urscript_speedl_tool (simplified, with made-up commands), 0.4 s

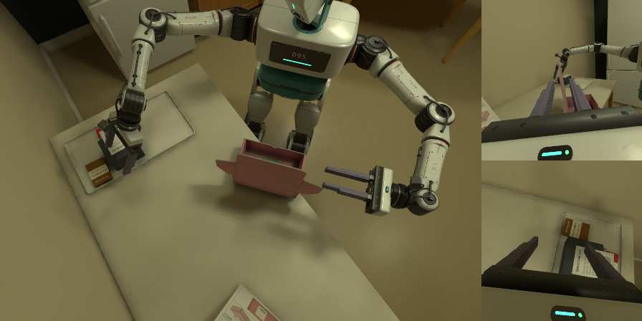R -416 912 386, -44 83 -32, -62 -3 78, 115. L 258 754 261, -96 0 27, 27 0 96, 37. Base. Camera 1808, 1 92 38, 100 -1 0

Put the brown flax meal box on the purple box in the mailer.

right: speedl(in_tool([0.175, 0.138, 0.125, -0.11, 0.14, 0.24]), a=5)
right: rq_move(26)
left: speedl(in_tool([0.000, 0.000, 0.000, 0.00, 0.00, 0.00]), a=5)
left: rq_move(181)
set_base([0.000, 0.000, 0.000])
